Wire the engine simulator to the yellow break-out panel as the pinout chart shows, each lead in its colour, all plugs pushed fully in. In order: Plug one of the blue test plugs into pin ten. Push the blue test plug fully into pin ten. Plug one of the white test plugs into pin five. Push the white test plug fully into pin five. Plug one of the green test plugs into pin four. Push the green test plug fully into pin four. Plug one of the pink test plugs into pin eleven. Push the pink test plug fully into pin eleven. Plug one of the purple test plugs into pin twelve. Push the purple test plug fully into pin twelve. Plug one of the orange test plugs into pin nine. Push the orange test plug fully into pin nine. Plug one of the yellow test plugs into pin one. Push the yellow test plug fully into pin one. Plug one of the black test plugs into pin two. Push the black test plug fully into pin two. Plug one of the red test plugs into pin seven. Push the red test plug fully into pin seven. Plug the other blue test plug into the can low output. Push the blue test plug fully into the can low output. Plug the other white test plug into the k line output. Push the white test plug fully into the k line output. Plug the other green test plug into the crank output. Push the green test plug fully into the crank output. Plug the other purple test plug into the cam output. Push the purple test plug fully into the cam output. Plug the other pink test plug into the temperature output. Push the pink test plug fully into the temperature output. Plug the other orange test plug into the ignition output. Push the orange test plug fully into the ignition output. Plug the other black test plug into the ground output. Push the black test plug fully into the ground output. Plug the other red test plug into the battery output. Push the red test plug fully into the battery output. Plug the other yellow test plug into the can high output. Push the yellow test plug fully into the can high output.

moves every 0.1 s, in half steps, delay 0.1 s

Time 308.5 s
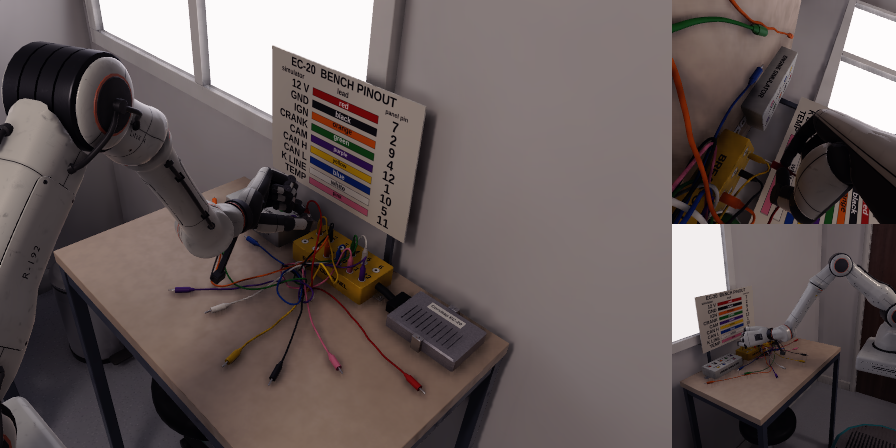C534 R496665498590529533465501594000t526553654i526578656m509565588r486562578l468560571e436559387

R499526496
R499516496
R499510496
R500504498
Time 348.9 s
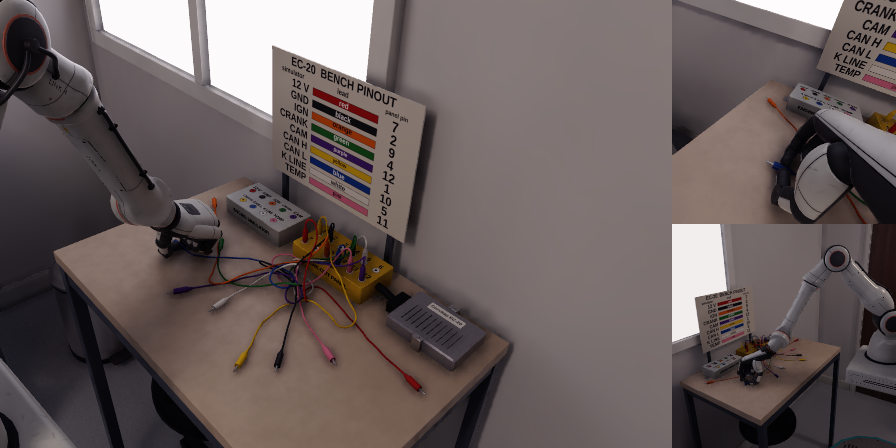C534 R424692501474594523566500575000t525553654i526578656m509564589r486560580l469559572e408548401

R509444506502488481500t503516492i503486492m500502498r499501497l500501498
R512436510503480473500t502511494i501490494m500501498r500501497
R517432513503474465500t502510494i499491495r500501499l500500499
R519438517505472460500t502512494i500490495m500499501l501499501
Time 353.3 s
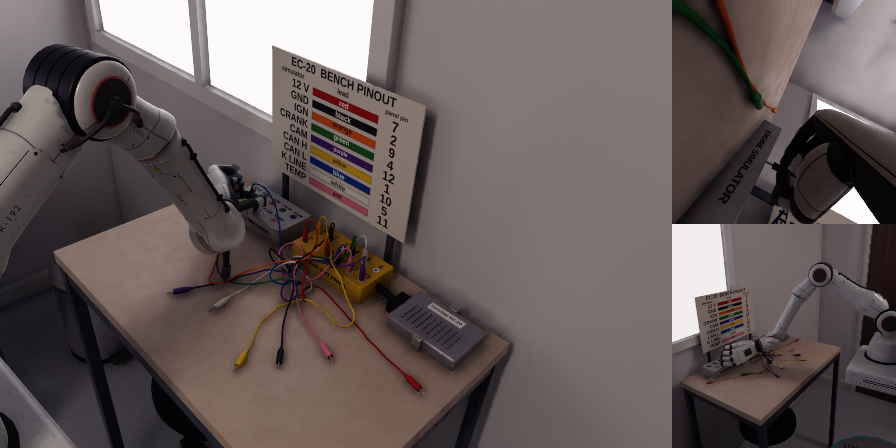C534 R462673531556524579418503557000t524553655i526578657m509564589r485562579l468560572e427566410

R500504498t502515492i503485491
R497506496t503518491i504483490
R499506494t503521489i504481488
R500506492t504523487i505478486
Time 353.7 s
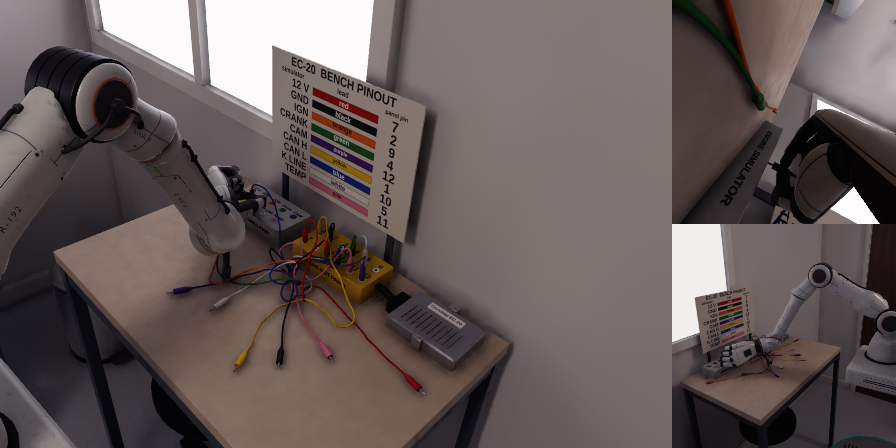C534 R462674531556524579418503557000t524553655i526578657m509564589r485562579l468560572e427567411

R503508493t504525485i505476484
Rt504526484i505475483
hold
R499502496i505475483
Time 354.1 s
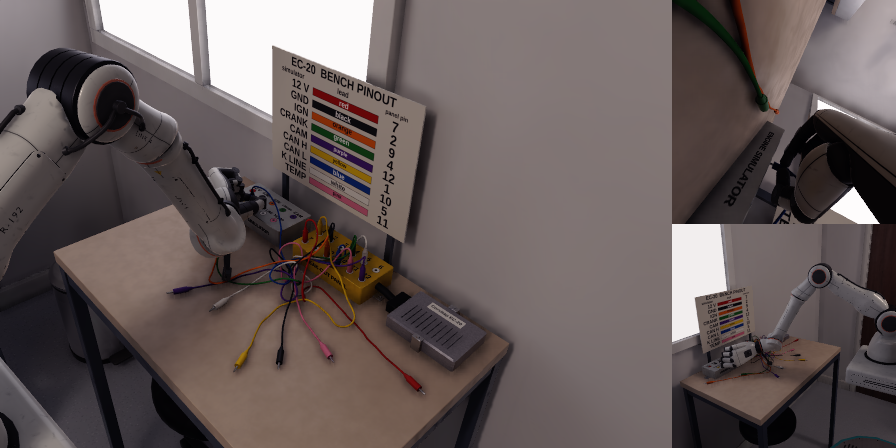C534 R462674531556524579418503557000t525554655i527578657m509564589r485562579l468560572e428567411

hold
hold
Rt504525485i505476484
R500500498t502513494i502488494
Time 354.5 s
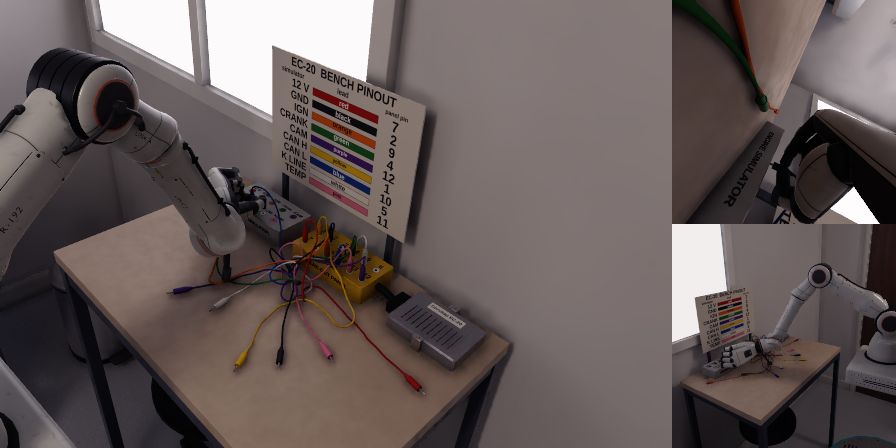C534 R462674531556524579418503557000t524554655i526578657m509564589r485562579l468560572e428567411

R500498498t500499500i500499500l500500501
Ri500501500l500500501
R500496500498500502500t500498500i500502500l501500500
R502486502488500511500t500498500i500502500l501500500
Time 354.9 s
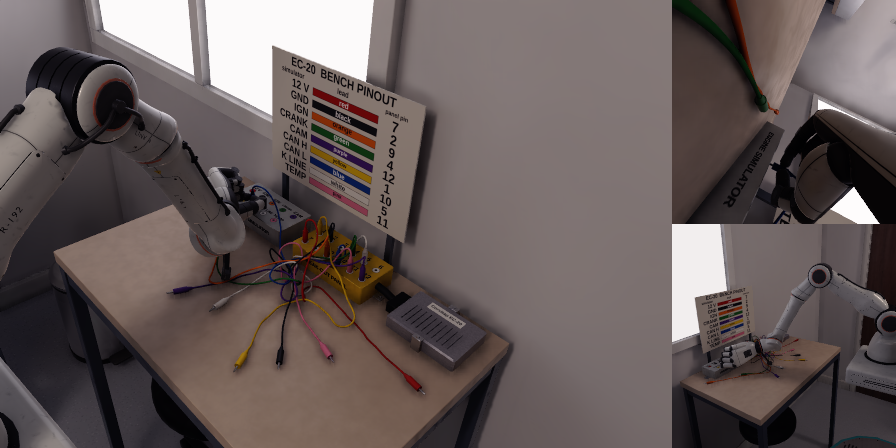C534 R462675531556525579418503557000t524552655i526579657m509564589r485562579l468560572e427567411

R505476503479500520500t500497500i500503500
R507472503474502525500t500496499i499505499m500498507r500500504l500500503
R506478501474502523500m500497510r500497508l501497507
R506484499482502514500t500500499m500498511r501494507l502495506
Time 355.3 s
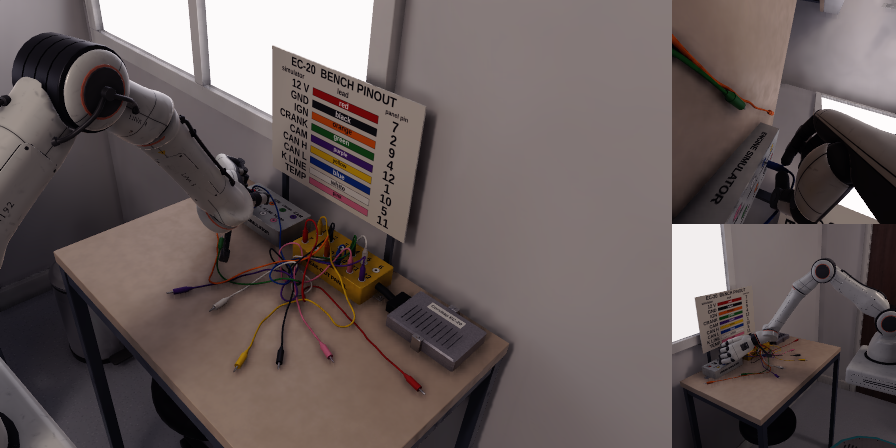C534 R463671532551547572418500558004t524547655i525584657m509561595r485561584l468558576e426561407

R504494497493500505500t500502500m499500508r500497507l501498506
Ri500499500m499502505r500501505l500501504
Rt500503500i500497500m500501504r500500506l501500505
R498496498t500505500i501495500
